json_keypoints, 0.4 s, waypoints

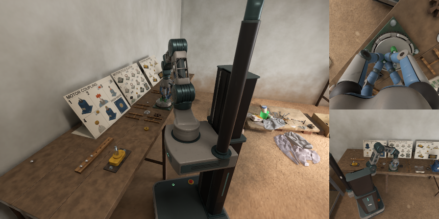R 65 -530 75, 0 0 -100, 87 -48 0, 10, tips 0 -14 157, 15 0 157, 0 15 157, -14 0 157. Base. Camera 288 644 617, -15 -86 -49, -98 18 -1
{"arm": {"points": [65.0, -530.3, 194.8, 51.7, -523.0, 74.8, 77.7, -537.4, 74.7], "thumb": [0.0, -14.1, 157.2], "index": [14.6, 0.0, 157.1], "middle": [0.0, 14.7, 157.2], "ring": [-14.4, 0.0, 156.5]}, "base": [0.0, 0.0, 0.000]}

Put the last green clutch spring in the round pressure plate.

{"arm": {"points": [65.4, -530.3, 194.6, 49.0, -521.3, 74.7, 81.0, -539.1, 74.6], "thumb": [0.0, -17.5, 157.5], "index": [18.2, 0.0, 157.4], "middle": [0.0, 18.1, 157.3], "ring": [-18.0, 0.0, 156.9]}, "base": [0.1, 0.0, 0.000]}
